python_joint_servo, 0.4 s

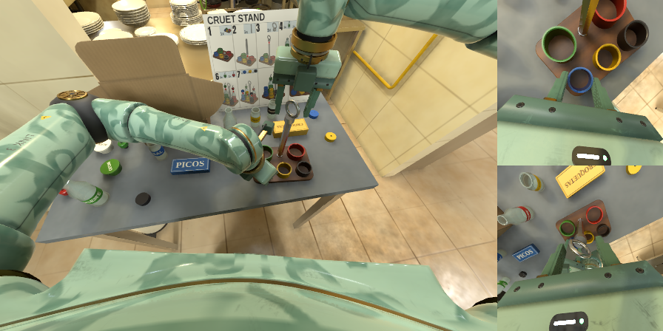R joints 110 27 -90 101 -116 113 43, 464 -87 202, 0 1 -100, -11 -99 -1, 57. L joints 84 19 -97 121 76 -89 89, 388 -30 37, 30 -29 -91, -70 -72 -1, 44. Torso joints 310. Base. Camera 145 3 470, 51 2 -86, 4 -100 0
right.servo_j([1.926, 0.468, -1.579, 1.756, -2.019, 1.975, 0.759])
right.gripper.move(0.057)
left.servo_j([1.462, 0.332, -1.698, 2.117, 1.331, -1.562, 1.554])
left.gripper.move(0.044)
torso.move(0.310)
base.move(0.000, 0.000, 0.000)

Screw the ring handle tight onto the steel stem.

right.servo_j([1.982, 0.466, -1.650, 1.756, -1.939, 1.900, 0.051])
right.gripper.move(0.001)
left.servo_j([1.464, 0.331, -1.699, 2.118, 1.333, -1.566, 1.559])
left.gripper.move(0.034)
